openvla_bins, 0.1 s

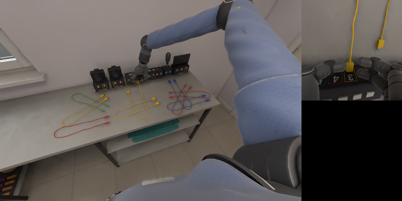R -106 -163 1003, -25 56 79, -92 12 -38, 24, tips 0 -24 159, 15 23 160, -15 23 160. Base. Head -19 49. Camera 711, 0 -65 -76

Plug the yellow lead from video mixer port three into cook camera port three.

121 137 118 128 131 124 40 128 128 128 128 128 128 128 128 128 128 128 128 128 128
